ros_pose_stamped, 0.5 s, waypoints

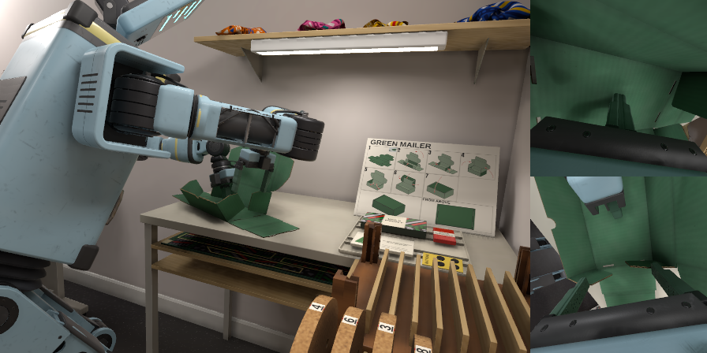R 509 -89 101, -11 18 -98, 99 -6 -12, 110. L 527 34 15, -3 -34 -94, -9 -94 34, 0. Base. Camera -254 -874 335, 72 68 -17, 69 -72 5
right_pose: {position: {x: 0.5089, y: -0.0890, z: 0.1009}, orientation: {x: -0.727, y: -0.678, z: -0.022, w: 0.105}}
right_gripper: {position: 0.1095}
left_pose: {position: {x: 0.5268, y: 0.0341, z: 0.0151}, orientation: {x: 0.984, y: -0.047, z: -0.006, w: 0.172}}
left_gripper: {position: 0.0000}
base: {forward: 0.0000, left: 0.0000, turn_left: 0.000}

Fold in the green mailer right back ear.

right_pose: {position: {x: 0.5060, y: -0.0936, z: 0.0813}, orientation: {x: -0.732, y: -0.675, z: -0.030, w: 0.090}}
right_gripper: {position: 0.0727}
left_pose: {position: {x: 0.5269, y: 0.0342, z: 0.0012}, orientation: {x: 0.985, y: -0.044, z: -0.012, w: 0.166}}
base: {forward: 0.0000, left: 0.0001, turn_left: 0.000}
